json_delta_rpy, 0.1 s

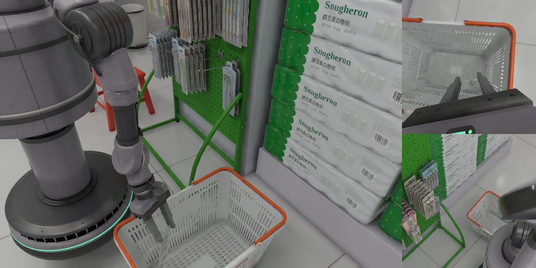R 191 -370 285, 13 -30 -94, -92 -40 0, 47. Camera -5 -866 1023, 44 67 -59, 83 -55 0

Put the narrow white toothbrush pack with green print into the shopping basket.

{"arm": {"position": {"x": 0.2, "y": 0.0, "z": -6.5}, "grip": 0.39}}
